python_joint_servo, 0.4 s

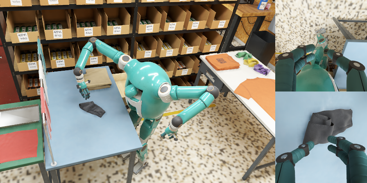R joints 92 96 -101 114 116 -56 -71, 372 -329 906, -4 33 -94, -8 94 33, 29, tips 0 -24 145, 12 22 146, -12 22 146. L joints 74 138 -88 138 -63 65 -17, 162 415 961, -11 -23 -97, 91 -41 0, 27, tips 0 23 146, 12 -21 147, -12 -21 147. Torso joints 474. Base. Camera 1125 980 2279, -55 -52 -65, -74 66 10
right.servo_j([1.611, 1.674, -1.764, 1.989, 2.028, -0.972, -1.245])
right.gripper.move(0.029)
right.move_thumb(0.000, -0.024, 0.145)
right.move_index(0.012, 0.022, 0.146)
right.move_middle(-0.012, 0.022, 0.146)
left.servo_j([1.286, 2.413, -1.537, 2.415, -1.093, 1.127, -0.304])
left.gripper.move(0.027)
left.move_thumb(0.000, 0.023, 0.146)
left.move_index(0.012, -0.021, 0.147)
left.move_middle(-0.012, -0.021, 0.147)
torso.move(0.474)
base.move(0.000, 0.000, 0.000)

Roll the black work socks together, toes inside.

right.servo_j([1.579, 1.689, -1.796, 2.038, 1.916, -0.892, -1.057])
right.gripper.move(0.037)
right.move_thumb(0.000, -0.028, 0.145)
right.move_index(0.012, 0.026, 0.146)
right.move_middle(-0.012, 0.026, 0.146)
left.move_index(0.012, -0.021, 0.146)
